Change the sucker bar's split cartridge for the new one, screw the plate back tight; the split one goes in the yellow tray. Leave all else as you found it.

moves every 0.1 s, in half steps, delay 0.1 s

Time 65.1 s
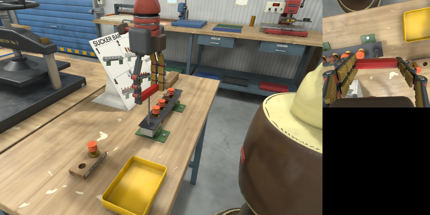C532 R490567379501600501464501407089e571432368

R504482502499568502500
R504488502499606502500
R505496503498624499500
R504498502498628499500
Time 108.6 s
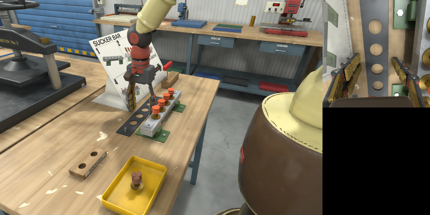C532 R481606417500600500592500461072e544456391

R502502501
hold
hold
R503498499500500500470
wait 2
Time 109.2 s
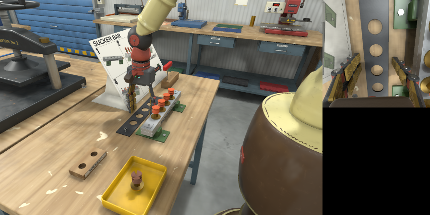C532 R481607417500600500592500461072e544457391

hold
hold
hold
hold
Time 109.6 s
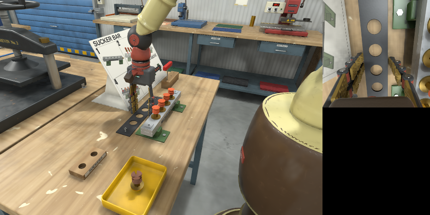C532 R481606417501600500592499461056e544457391

hold
hold
hold
hold
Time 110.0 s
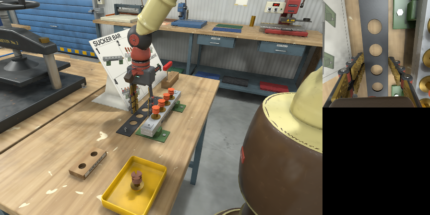C532 R481606417501600500592499461055e544457391

hold
R502476501
R502450501
R502420501
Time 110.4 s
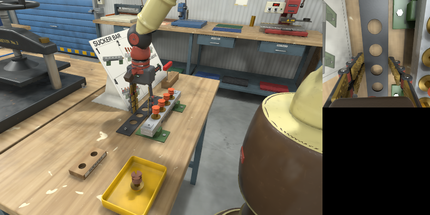C532 R481603417500600500592500461055e546454391

R505410498
R508404497
R514406494
R539420484
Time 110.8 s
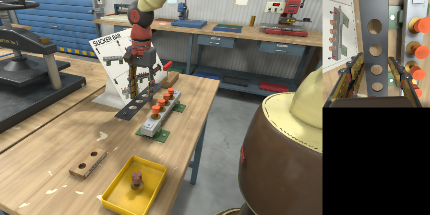C532 R483585417500600500592501461055e555445387

R565442472
R585470464
R586492462
R568510471
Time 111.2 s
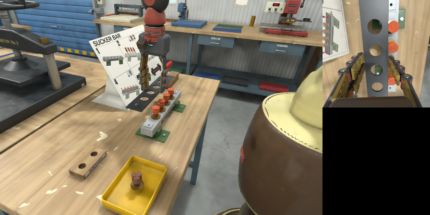C532 R497578410499600500592501461055e568437381

R543520481
R519518494
R505510498
hold
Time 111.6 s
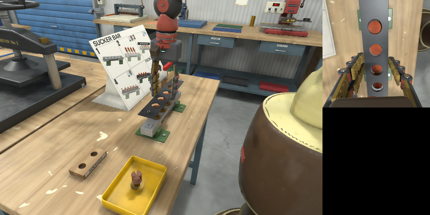C532 R502582408500600500592500461055e569437381

hold
hold
R504496500
hold
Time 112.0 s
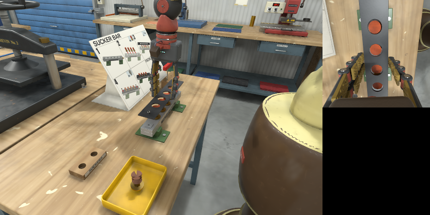C532 R503582408500600500592500461055e570436380

hold
R504496500
R504496500
hold
hold
